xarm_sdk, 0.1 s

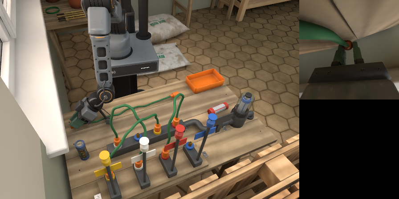R 447 -234 27, 15 -77 -62, 98 5 18, 22. Base. Camera 1049 -69 752, -66 17 -73, 23 97 1
arm.set_servo_cartesian([447.3, -234.4, 27.5, 164.2, 49.7, 80.7])
arm.set_gripper_position(200)
base.move(0.0, 0.0, 0.0)

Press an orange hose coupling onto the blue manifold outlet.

arm.set_servo_cartesian([450.4, -224.9, 52.3, 162.8, 43.3, 80.7])
arm.set_gripper_position(0)
